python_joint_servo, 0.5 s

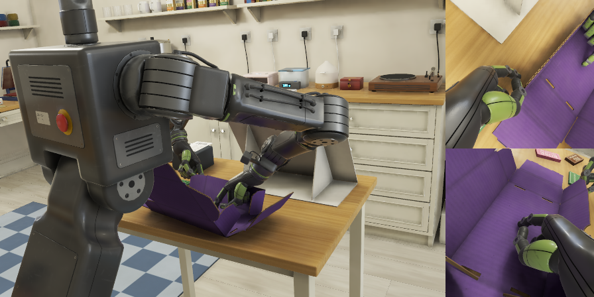R joints 70 29 -105 84 116 -48 -48, 371 -45 809, -33 -5 -94, -1 100 -5, 0, tips 33 78 94, 31 110 121, 5 40 64, -10 37 58, -22 37 54. L joints 62 41 -83 58 116 -80 -1, 433 221 849, -81 -29 -51, -58 50 64, 0, tips 33 -78 95, 29 -109 121, 5 -40 64, -10 -38 59, -22 -37 54. Torso joints 474. Base. Camera -434 -757 1335, 71 64 -29, 65 -75 -8
right.servo_j([1.217, 0.514, -1.839, 1.469, 2.031, -0.835, -0.830])
right.gripper.move(0.000)
right.move_thumb(0.033, 0.078, 0.094)
right.move_index(0.031, 0.110, 0.121)
right.move_middle(0.005, 0.040, 0.064)
right.move_ring(-0.010, 0.037, 0.058)
right.move_little(-0.022, 0.037, 0.054)
left.servo_j([1.086, 0.711, -1.456, 1.020, 2.018, -1.390, -0.024])
left.gripper.move(0.000)
left.move_thumb(0.033, -0.078, 0.095)
left.move_index(0.029, -0.109, 0.121)
left.move_middle(0.005, -0.040, 0.064)
left.move_ring(-0.010, -0.038, 0.059)
left.move_little(-0.022, -0.037, 0.054)
torso.move(0.474)
base.move(0.000, 0.000, 0.000)

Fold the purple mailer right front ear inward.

right.servo_j([1.226, 0.496, -1.866, 1.465, 2.002, -0.829, -0.792])
right.move_thumb(0.033, 0.079, 0.095)
right.move_index(0.023, 0.108, 0.122)
left.servo_j([1.084, 0.699, -1.463, 1.009, 2.025, -1.484, -0.032])
left.move_index(0.029, -0.109, 0.122)
left.move_little(-0.022, -0.038, 0.055)
